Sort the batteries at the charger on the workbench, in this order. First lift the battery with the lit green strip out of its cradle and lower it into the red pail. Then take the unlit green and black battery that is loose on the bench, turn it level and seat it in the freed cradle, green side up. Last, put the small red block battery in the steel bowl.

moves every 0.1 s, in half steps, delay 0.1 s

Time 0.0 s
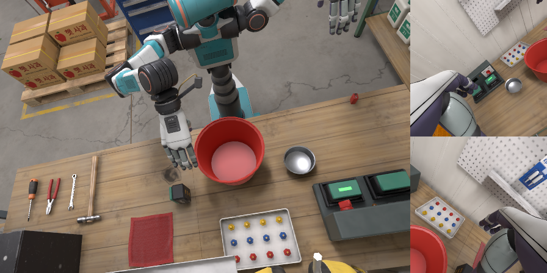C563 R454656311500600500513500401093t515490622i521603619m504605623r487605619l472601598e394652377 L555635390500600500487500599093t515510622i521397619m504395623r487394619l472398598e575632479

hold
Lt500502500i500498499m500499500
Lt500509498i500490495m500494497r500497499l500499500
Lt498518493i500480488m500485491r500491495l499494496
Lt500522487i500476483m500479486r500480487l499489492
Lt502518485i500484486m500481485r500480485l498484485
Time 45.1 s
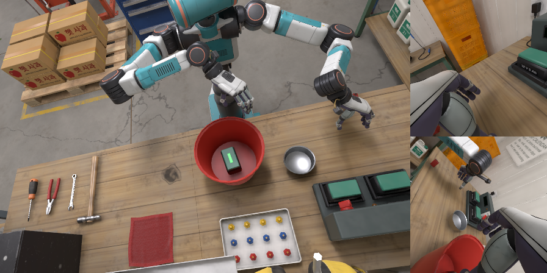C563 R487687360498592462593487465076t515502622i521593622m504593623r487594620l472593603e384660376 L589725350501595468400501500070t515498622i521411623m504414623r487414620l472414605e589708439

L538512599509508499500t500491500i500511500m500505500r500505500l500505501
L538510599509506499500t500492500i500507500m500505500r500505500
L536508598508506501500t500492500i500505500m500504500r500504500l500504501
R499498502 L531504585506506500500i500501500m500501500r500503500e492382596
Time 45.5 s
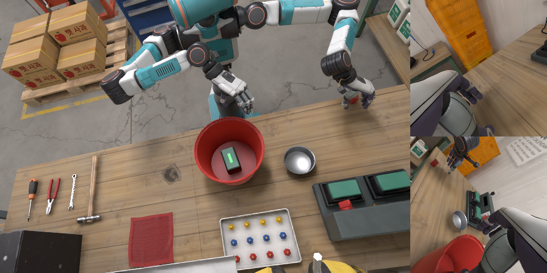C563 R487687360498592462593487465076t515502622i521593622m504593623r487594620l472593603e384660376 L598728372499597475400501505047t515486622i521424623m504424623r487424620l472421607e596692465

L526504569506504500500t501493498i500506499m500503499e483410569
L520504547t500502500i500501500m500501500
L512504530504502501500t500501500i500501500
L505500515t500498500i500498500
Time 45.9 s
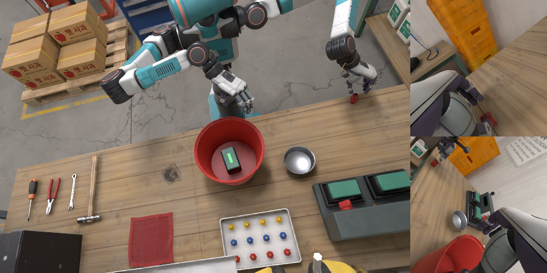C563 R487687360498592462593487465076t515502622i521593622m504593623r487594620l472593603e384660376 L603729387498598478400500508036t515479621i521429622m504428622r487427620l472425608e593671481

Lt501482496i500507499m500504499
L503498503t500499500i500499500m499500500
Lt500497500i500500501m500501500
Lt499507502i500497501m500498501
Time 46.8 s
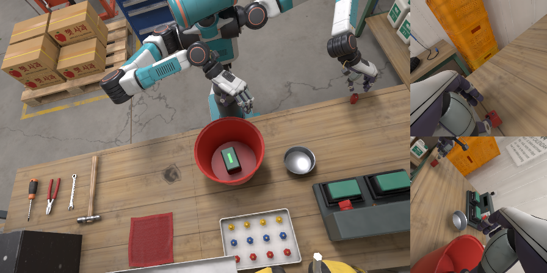C563 R487687360498592462593487465076t515502622i521593622m504593623r487594620l472593603e384660376 L604730389498598479400499509034t515477622i521428623m504428623r487427620l472425608e593669483

L500500500
hold
hold
L499514502501498498500
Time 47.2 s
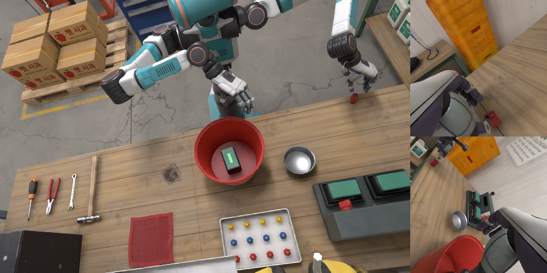C563 R487687360498592462593487465076t515502622i521593622m504593623r487594620l472593603e384660376 L604730389498598479400499509034t515477622i521428623m504428623r487427620l472425608e593669482

L500528500
L500540496500496500500
R501500498 L501544498t500498500i500504500m500503500r500502500l500501500
L500538500500498500500t500499500i500503500m500501500r500505500l500505500
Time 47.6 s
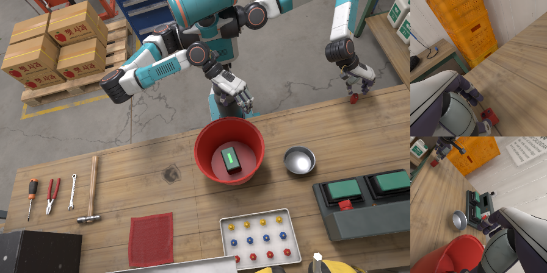C563 R487687360498592462593487465076t515502622i521593622m504593623r487594620l472593603e384660377 L604735388498598479400500508034t515477622i521428623m504428623r487427620l472425608e594672480

L498528499t501490498i500508499m500504499
L499520497t500499500i500502500m500502500r500501500l500502500
L500510500t500498500i500502500r500501500l500501500
L500504500t501491498i500505499m500504499
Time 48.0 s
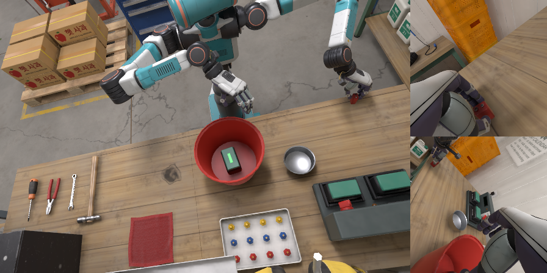C563 R487687360498592462593487465076t515502622i521593622m504593623r487594620l472593603e384660376 L604742388499598480400500507024t515472621i521434623m504431623r487431620l472429608e594674478

Lt500500501i500499500m500501500
hold
Lt499503501i500499500m500501500r500502500l500503500
Lt500496500i500505500m500505500r500505500l500506500
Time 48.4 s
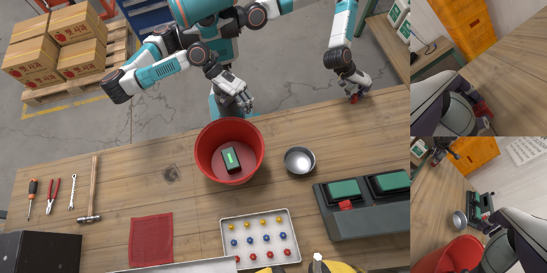C563 R487687360498592462593487465076t515502622i521593622m504593623r487594620l472593603e384660376 L604743388499598480400500507022t515471622i521434623m504433623r487432620l472430608e594675478

Lt500495500i500505500r500506500
Lt500495500i500504500m500505500r500506500l500505500
Lt500498500i500504499m500505500r500506500l501505500
Li500501500m500501500r500505500l501505500
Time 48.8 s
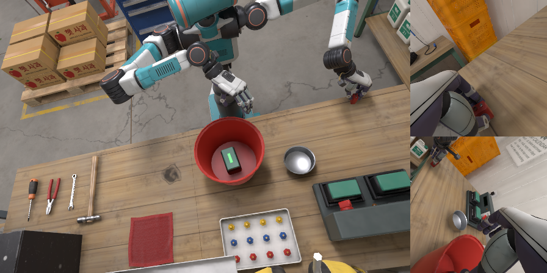C563 R487687360498592462593487465076t515502622i521593622m504593623r487594620l472593603e384660376 L604743388499598480400500507016t515468622i521437623m504438623r487438620l472436608e594675478

Lt501484494i500507498m500503498
Lt504469485i499515496m500507496l500502500
L499498502t505463479i499521493m501511495
R499498502 Lt505466480i499523492
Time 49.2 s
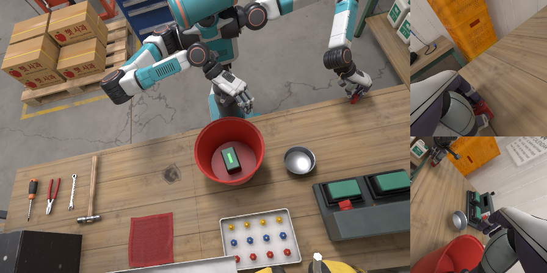C563 R487687360498592462593487465076t515502622i521593622m504593623r487594620l472593603e384660376 L604743388499598480400500507012t515465621i521438623m504438623r487443620l473441608e594675479

L499498497i499525491m501514494r500501500l500501500
L498488499t504467481
L499476502
L500466500t505466481i493522492m500516493
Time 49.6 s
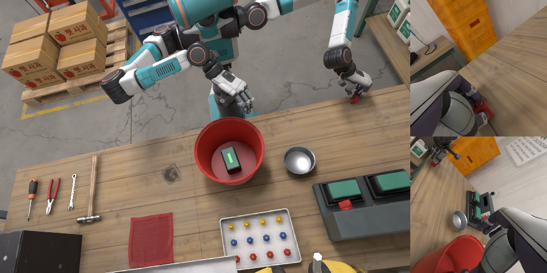C563 R487687360498592462593487465076t515502622i521593622m504593623r487594620l472593603e384660376 L604742388499598480400500507011t515464621i526439623m505437623r487443620l472442608e594675479

L500460500
L499460502
L500464504t508466480m500513494
L501474503
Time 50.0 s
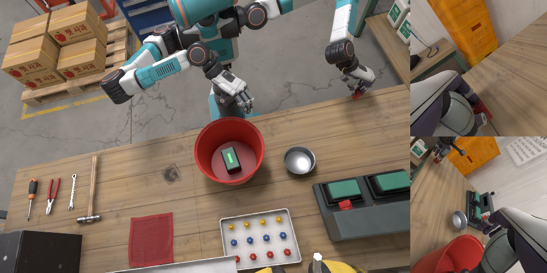C563 R487687360498592462593487465076t515502622i521593622m504593623r487594620l472593603e384660376 L604734388499598480400500507011t514465621i516438622m505439623r487444620l472442608e594673480

L500484500
L500492500
hold
Lt504466480i504524491m500511495
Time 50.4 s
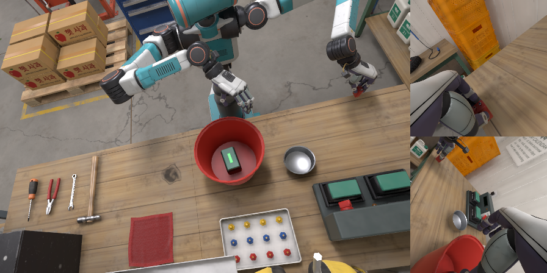C563 R487687360498592462593487465076t515502622i521593622m504593623r487594620l472593603e384660376 L604730388499598480400500507011t517465621i516438622m505440622r487444620l472442608e594672481

hold
L496498499
L484494485500506500500t503467481i504526491
L468490468500514500500
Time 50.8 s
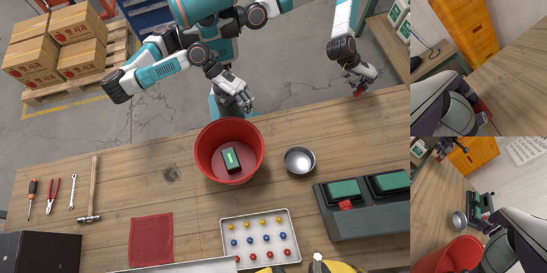C563 R487687360498592462593487465076t515502622i521593622m504593623r487594620l472593603e384660376 L604730388499598480400500507010t517464621i516437622m504440622r487444620l472442608e594672480

L452486453501522498500
R499498502 L439482443501526498500t503467482i498524492m501513494
L431482434501530498500
L430482427501532498500m500515493
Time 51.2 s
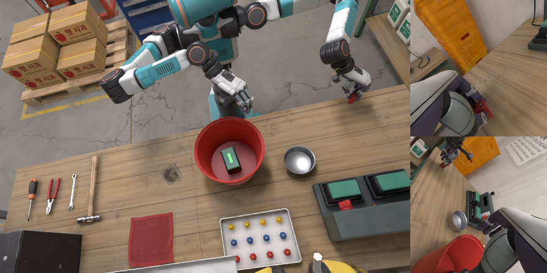C563 R486687360498592462593487464076t515502622i521593622m504593623r487594620l472593603e384660377 L594727378496598481402501522011t515464621i523438623m505437623r487444620l472442608e596682472

L426480426501532498500t507466481i497520493
L424478427501534496500
L424478425501534496500e475554404
L424480425501534498500t509465480
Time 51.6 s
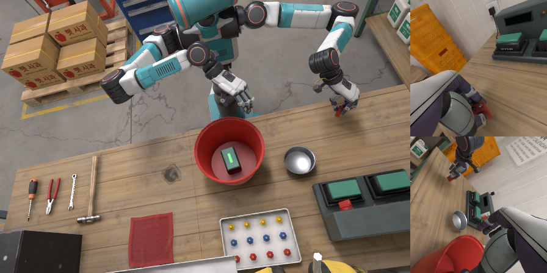C563 R487687360498592462593487465076t515502622i521593622m504593623r487594620l472593603e384660376 L578723362494598483411502545011t512465621i523440622m504437623r487444620l472442608e594702453

L422480424501534498500
L424484427501534498500
L424492427501532498500
L425500427501532498500
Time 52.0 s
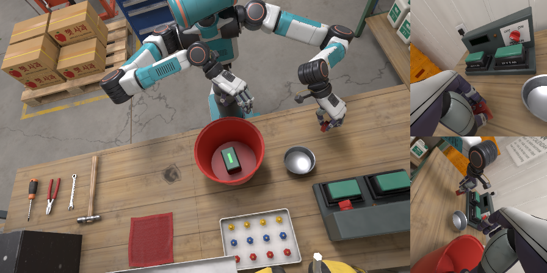C563 R487687360498592462593487465076t515502622i521593622m504593623r487594620l472593603e384660376 L561719346491599487425503566011t513465621i523440622m504438623r487444620l472442608e586709432

L425508427501534498500t510465480i497520493m500515493
L427516428501532498500
L436516438501528498500
L448514452500522500500m501512494e470502462
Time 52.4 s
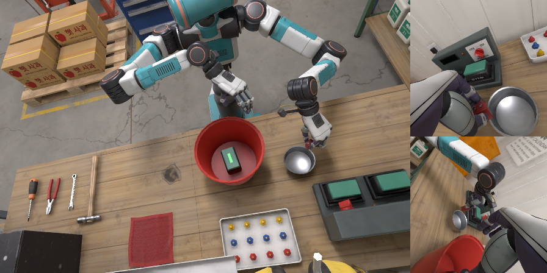C563 R487687360498592462593487465076t515502622i521593622m504593623r487594620l472593603e384660376 L545721330490599491444502583011t515466622i519439622m503439622r487444620l472442608e576712417

L464510466498516499500t506464479i501522492m501510495e481500477
R499498502 L478506480498510499500e488500487
L488502491
R498500499 Lt502467481i504526491m501509496
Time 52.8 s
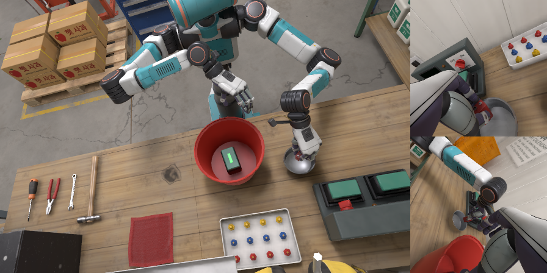C563 R487687360498592462593487465076t515502622i521593622m504593623r487594620l472593603e384660376 L536724322490599492455503589010t519464621i516437622m503441621r487444620l473442608e571712411

R500500500 L498500499t500468482i504527491
hold
L500498500i498525491
L500498500t503466481i497523492m501512495
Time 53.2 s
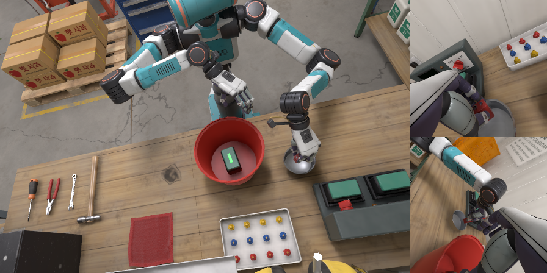C563 R487687360498592462593487465076t515502622i521593622m504593623r487594620l472593603e384660376 L536724321490599492455503589011t517465621i523439623m503439623r487444620l472442608e571712410

L499506502
L501520503
L501536503i504524491
L501546503
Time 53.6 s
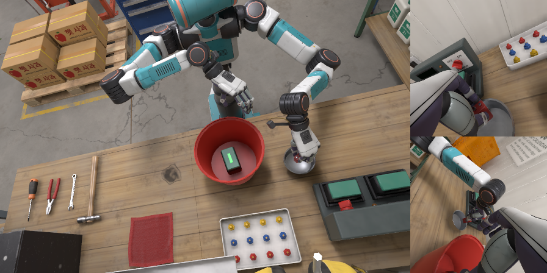C563 R487687360498592462593487465076t515502622i521593622m504593623r487594620l472593603e384660376 L536726321490599492455503589010t516465621i516438622m503440622r487444620l473442608e571713411

L501550503
L500548500t502466481
L500538500
L499528502
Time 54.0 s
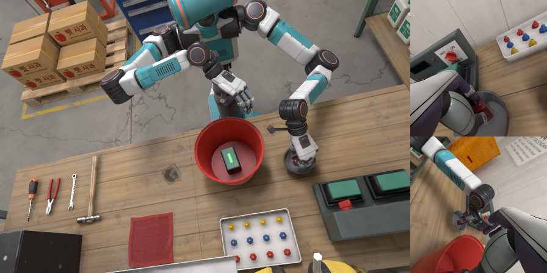C563 R487687360498592462593487465076t515502622i521593622m504593623r487594620l472593603e384660376 L536737321490599492455503589011t516465621i519438622m503440623r487444620l472442608e571718414

L499518502
L500512500
hold
hold
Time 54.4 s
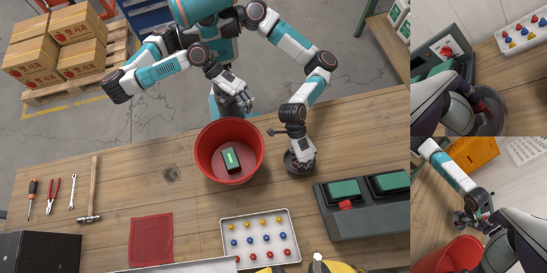C563 R487687360498592462593487465076t515502622i521593622m504593623r487594620l472593603e384660376 L536742321490599492455503589011t515465621i519438622m503439623r487444620l472442608e571720415

L499498502
hold
Lt503467482m502512494
hold
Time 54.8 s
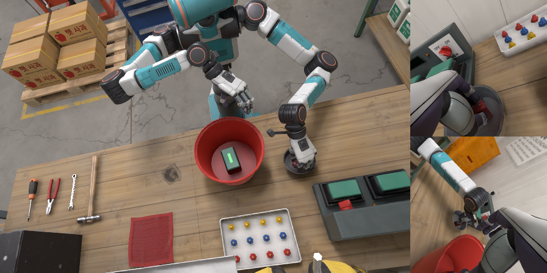C563 R487687360498592462593487464076t515502622i521593622m504593623r487594620l472593603e384660377 L536742321490599492455503589011t515465621i519438622m503439623r487444620l472442608e571720415

hold
L506500502
L506498502500500500500
hold
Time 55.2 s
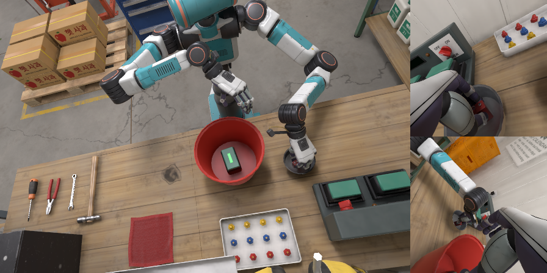C563 R487687360498592462593487465076t515502622i521593622m504593623r487594620l472593603e384660376 L536742321490599492455503589011t514465621i519438622m504439623r487444620l473442608e571720415

hold
hold
Lt501481492i501514496m500508497
Lt500498500i500501500m500501500
Lt500501500i500499500m500499500r500499500l500499500
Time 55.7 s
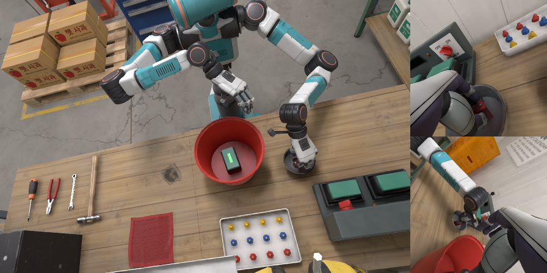C563 R487687360498592462593487465076t515502622i521593622m504593623r487594620l472593603e384660376 L536742321490599492455503589011t514465621i519438622m504439623r487444620l472442608e571720415

hold
Lt500500499i500499500m500499500r500498500l500498500
Lr500498500l500498500
Lt500503499i499496499m500495499r500495500l500495500
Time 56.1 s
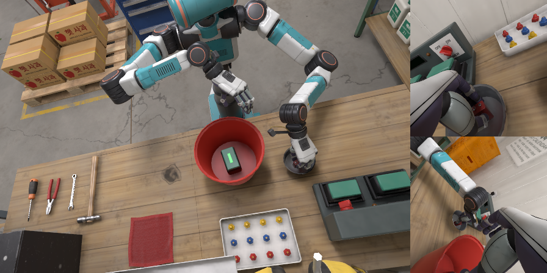C563 R487687360498592462593487465076t515502622i521593622m504593623r487594620l472593603e384660376 L536742321490599492455503589016t514467622i519436623m504437623r487443620l472441608e571720415

Lt501509500i500493500m500493500r500490500l499488500
Lt501507500i501493500m500495499r500490500l500490500
Lt501504501i502496501m500498500
L498494499i502500500l500497500
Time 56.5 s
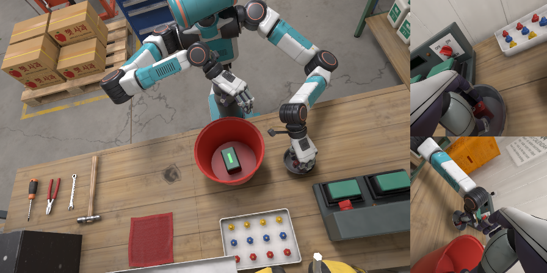C563 R487687360498592462593487465076t515502622i521593622m504593623r487594620l472593603e384660376 L536742321490599492455503589029t515474621i519430623m504431623r487433620l472431608e571720415

L499480502l500499500
L499464502i500502500
L499450504
R499498502 L496438509t500504500i500497500m500496500r500496500l500496500
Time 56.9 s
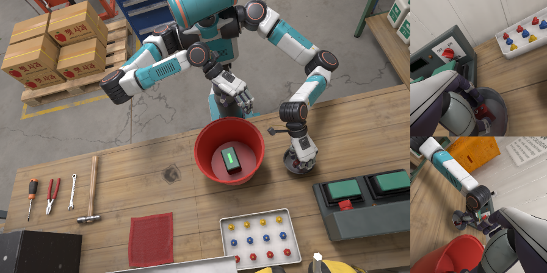C563 R487687360498592462593487465076t515502622i521593622m504593623r487594620l472593603e384660376 L536738321490599492455503589029t515475622i521430623m503430623r487431620l472428608e571719414

L494426515t500507500i500493500m500493500r500492500l500493499e505466487
R498500499 L488420519t500510500i500490500m501490500r500490500l501491499e504460484
L485414526t500511500i500489500m501489500r500489500l501491498
R499498502 L484416530m500492500l500492498
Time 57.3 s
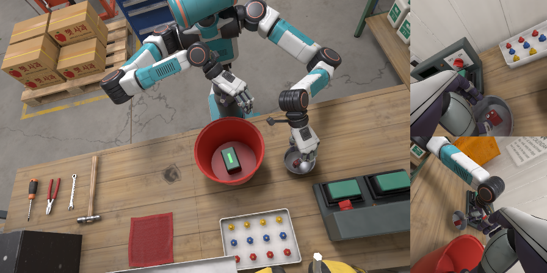C563 R487687360498592462593487465076t515502622i521593622m504593623r487594620l472593603e384660376 L535723324490599492455503589042t515481622i521424623m504424623r487423620l472422607e572712412

L484428528
L489444523
L493462519
L497476512
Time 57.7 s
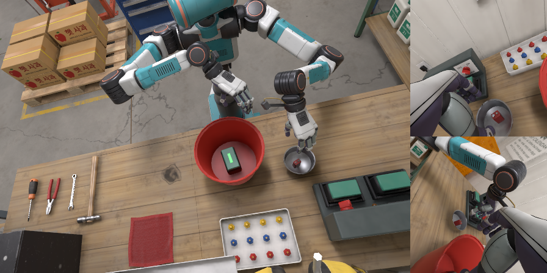C563 R487687360498592462593487465076t515502622i521593622m504593623r487594620l472593603e384660376 L532707330490599492455503589057t515488622i521416623m504416623r487416620l472414605e572705408

hold
hold
L498498499
hold
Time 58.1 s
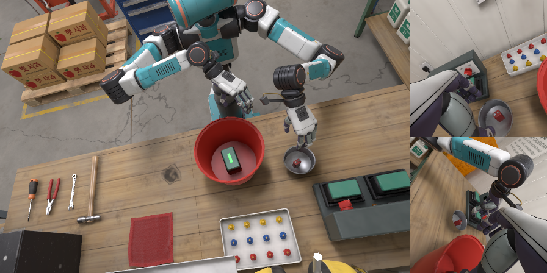C563 R487687360498592462593487465076t515502622i521593622m504593623r487594620l472593603e384660376 L531704331490599492455503589057t515489622i521416623m504416623r487416620l472414605e572704408

hold
hold
hold
hold
